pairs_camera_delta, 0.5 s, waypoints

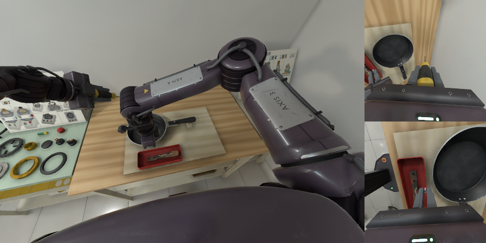R -141 106 578, 0 60 80, -21 -78 58, 8. L -302 -105 482, 29 -10 95, -14 -99 -6, 29. Base. Camera 632, 0 -60 -80

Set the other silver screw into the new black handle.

R: position x=+58 y=-94 z=+64 rotation rx=+0.0 ry=+0.0 rz=+0.0 grip=-8 | L: position x=+0 y=-1 z=+1 grip=-29 | base forward=+0 left=+0 turn_left=+0.0
